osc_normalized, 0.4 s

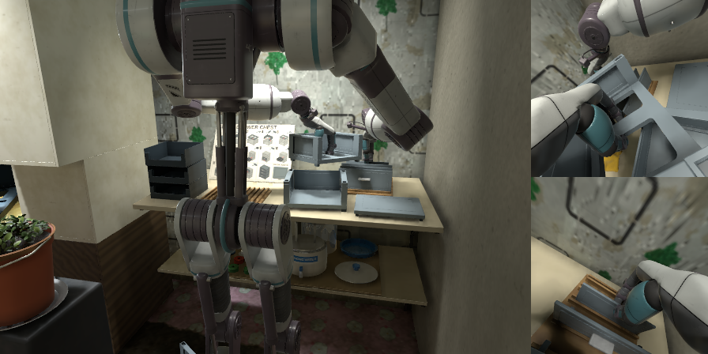R 867 -320 856, -1 0 -100, 100 -4 -1, 0, tips 21 49 153, 29 68 154, 5 68 154. L 663 -140 925, -5 1 -100, -72 69 4, 26, tips 22 -35 153, 29 -81 154, 6 -82 155. Base. Camera -859 -310 1253, 93 26 -27, 26 -96 -3

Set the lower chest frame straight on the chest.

[0.000, 0.000, 0.000, 0.000, 0.000, 0.000, 1.00, 0.000, 0.000, 0.000, 0.000, 0.000, 0.000, 0.000, 0.000, 0.000, -0.002, -0.001, 0.046, -0.022, -0.051, -0.058, 0.81, 0.000, 0.000, 0.000, 0.000, 0.000, 0.000, 0.000, 0.000, 0.000, 0.000, 0.000, 0.000]
